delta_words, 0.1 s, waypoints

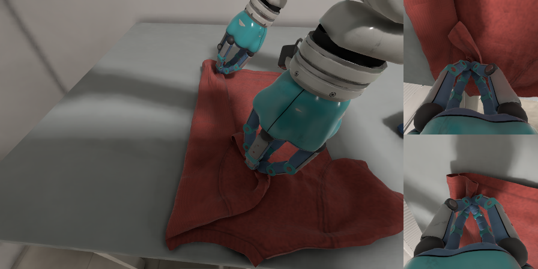R 50 225 422, -45 88 12, 54 38 -75, 0, tips 0 -6 124, 9 0 124, 0 4 122, -5 0 124. L 79 211 144, -19 98 3, 78 13 61, 1, tips 0 8 124, 8 0 125, 0 -6 125, -9 0 124. Base. Head 0 48. Camera 255, 0 74 67, 100 0 0

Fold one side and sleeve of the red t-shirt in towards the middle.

R left 1 down 1 tipaway 0t500530476i462500464m500466467r537500461 L left 17 up 14 away 4 tipleft 3 close 1t500470476i460500460m500539460r539500463 B500500500 E500500
